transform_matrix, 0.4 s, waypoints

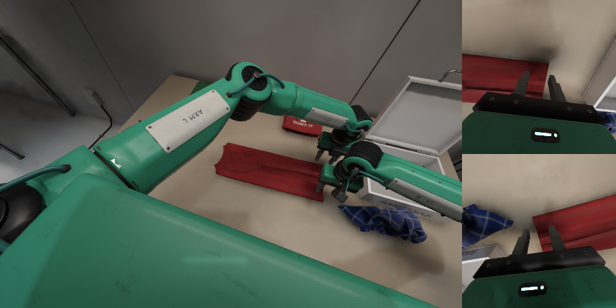R 480 -205 870, 1 1 -100, 2 100 1, 41. L 613 -189 871, -1 0 -100, -3 -100 0, 41. Base. Head 20 55. Camera 124 21 1467, 54 20 -82, 34 -94 0
right matrix: -1.000 0.024 0.009 0.480 0.024 1.000 0.005 -0.205 -0.009 0.006 -1.000 0.870; gripper: 0.041
left matrix: 1.000 -0.028 -0.014 0.613 -0.028 -1.000 0.004 -0.189 -0.014 -0.003 -1.000 0.871; gripper: 0.041
base: 0.000 0.000 0.000
head: 0.349 0.961

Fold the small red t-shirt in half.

right matrix: -1.000 -0.002 0.008 0.479 -0.002 1.000 0.007 -0.203 -0.008 0.007 -1.000 0.868
left matrix: 1.000 0.007 0.004 0.614 0.007 -1.000 0.002 -0.198 0.004 -0.002 -1.000 0.868
